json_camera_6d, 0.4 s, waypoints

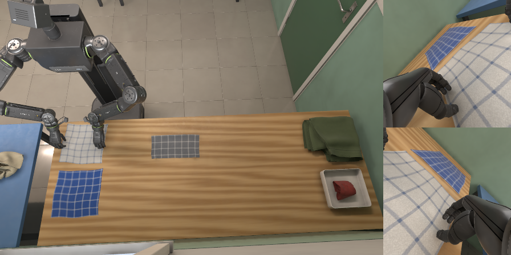R -776 94 1494, 3 40 92, 7 91 -40, 24, tips 12 21 105, 18 57 106, 3 58 105, -11 58 102, -23 60 92. L -557 92 1495, -2 40 92, 7 -91 40, 30, tips 12 -18 105, 18 -61 106, 3 -61 105, -11 -61 102, -23 -63 92. Base. Camera 2217, 0 -38 -92
{"right": {"position": [-0.776, 0.094, 1.494], "rotation": [0.997, -0.071, 0.001, 0.065, 0.915, -0.399], "gripper": 0.024, "thumb": [0.012, 0.021, 0.105], "index": [0.018, 0.057, 0.106], "middle": [0.003, 0.058, 0.105], "ring": [-0.011, 0.058, 0.102], "little": [-0.023, 0.060, 0.092]}, "left": {"position": [-0.557, 0.092, 1.495], "rotation": [-0.998, -0.070, 0.004, 0.066, -0.914, 0.400], "gripper": 0.030, "thumb": [0.012, -0.018, 0.105], "index": [0.018, -0.061, 0.106], "middle": [0.003, -0.061, 0.105], "ring": [-0.011, -0.061, 0.102], "little": [-0.023, -0.063, 0.092]}, "base": [0.000, 0.000, 0.000]}

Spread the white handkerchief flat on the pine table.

{"right": {"position": [-0.777, 0.095, 1.498], "rotation": [0.998, -0.070, 0.003, 0.066, 0.915, -0.398], "gripper": 0.053, "thumb": [0.012, 0.004, 0.105], "index": [0.018, 0.075, 0.106], "middle": [0.003, 0.075, 0.105], "ring": [-0.011, 0.073, 0.102], "little": [-0.023, 0.076, 0.091]}, "left": {"position": [-0.556, 0.093, 1.498], "rotation": [-0.998, -0.070, 0.004, 0.066, -0.914, 0.400], "gripper": 0.060, "thumb": [0.012, 0.000, 0.105], "index": [0.018, -0.078, 0.106], "middle": [0.003, -0.078, 0.105], "ring": [-0.011, -0.078, 0.102], "little": [-0.023, -0.077, 0.091]}, "base": [0.000, 0.000, 0.000]}
